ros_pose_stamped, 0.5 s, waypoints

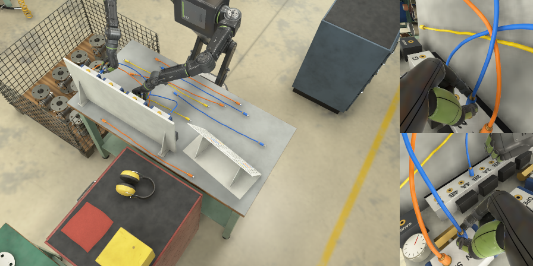R 625 -264 1019, 68 -46 -57, 8 82 -57, 3, tips 13 33 125, 17 57 127, 7 45 63, -10 43 56, -22 42 51. L 627 -34 863, 67 16 -73, 14 93 33, 4, tips 16 -33 125, 16 -58 126, 7 -45 62, -10 -43 56, -22 -42 51. Base. Camera 1391 815 2550, -42 -23 -88, -54 84 3
right_pose: {position: {x: 0.6252, y: -0.2642, z: 1.0186}, orientation: {x: -0.075, y: 0.883, z: -0.294, w: 0.359}}
right_gripper: {position: 0.0032}
right_thumb: {thumb_x: 0.0126, thumb_y: 0.0328, thumb_z: 0.1247}
right_index: {index_x: 0.0168, index_y: 0.0572, index_z: 0.1265}
right_middle: {middle_x: 0.0067, middle_y: 0.0449, middle_z: 0.0626}
right_ring: {ring_x: -0.0098, ring_y: 0.0435, ring_z: 0.0556}
right_little: {little_x: -0.0219, little_y: 0.0417, little_z: 0.0509}
left_pose: {position: {x: 0.6274, y: -0.0341, z: 0.8631}, orientation: {x: 0.129, y: 0.920, z: 0.133, w: 0.345}}
left_gripper: {position: 0.0038}
left_thumb: {thumb_x: 0.0158, thumb_y: -0.0329, thumb_z: 0.1248}
left_index: {index_x: 0.0161, index_y: -0.0579, index_z: 0.1261}
left_middle: {middle_x: 0.0070, middle_y: -0.0454, middle_z: 0.0620}
left_ring: {ring_x: -0.0098, ring_y: -0.0425, ring_z: 0.0559}
left_little: {little_x: -0.0219, little_y: -0.0420, little_z: 0.0508}
base: {forward: 0.0000, left: 0.0000, turn_left: 0.000}

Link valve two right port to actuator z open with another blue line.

right_pose: {position: {x: 0.6296, y: -0.2632, z: 1.0185}, orientation: {x: -0.074, y: 0.881, z: -0.294, w: 0.364}}
right_gripper: {position: 0.0000}
right_thumb: {thumb_x: 0.0146, thumb_y: 0.0478, thumb_z: 0.1197}
right_index: {index_x: 0.0178, index_y: 0.0432, index_z: 0.1215}
right_middle: {middle_x: 0.0066, middle_y: 0.0449, middle_z: 0.0631}
right_ring: {ring_x: -0.0099, ring_y: 0.0431, ring_z: 0.0556}
right_little: {little_x: -0.0212, little_y: 0.0409, little_z: 0.0518}
left_pose: {position: {x: 0.6308, y: -0.0340, z: 0.8630}, orientation: {x: 0.086, y: 0.917, z: 0.150, w: 0.361}}
left_gripper: {position: 0.0000}
left_thumb: {thumb_x: 0.0158, thumb_y: -0.0468, thumb_z: 0.1198}
left_index: {index_x: 0.0181, index_y: -0.0449, index_z: 0.1211}
left_middle: {middle_x: 0.0068, middle_y: -0.0451, middle_z: 0.0626}
left_ring: {ring_x: -0.0100, ring_y: -0.0426, ring_z: 0.0559}
left_little: {little_x: -0.0214, little_y: -0.0417, little_z: 0.0511}
